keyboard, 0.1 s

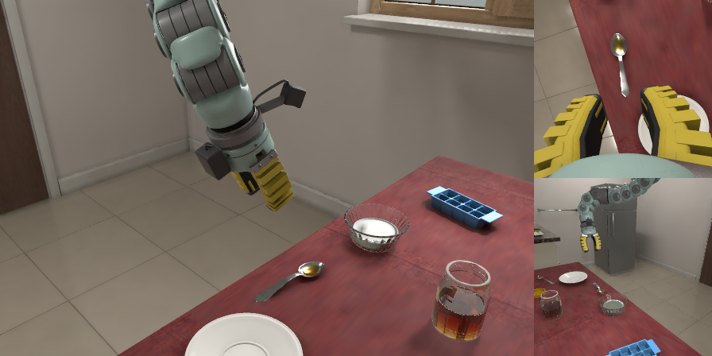R -4 291 549, 32 92 23, 59 0 -81, 34. Camera 482, 0 45 89, 100 1 0

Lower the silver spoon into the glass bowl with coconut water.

> d1 f10 x1
